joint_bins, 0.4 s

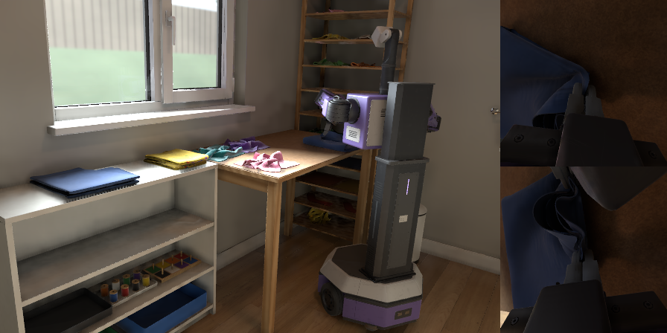R joints 51 59 122 131 -88 -70 60, 441 -77 821, 29 57 -77, 47 -78 -41, 5. L joints 98 -15 67 39 -29 -128 132, 553 -13 823, -11 38 -92, 57 -73 -37, 7. Torso joints 612. Base. Camera -1525 1329 1243, 89 -37 -25, -37 -93 3

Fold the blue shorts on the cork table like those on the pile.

136 128 123 129 130 120 190 0 136 133 120 139 129 146 175 15 124 128 128 128
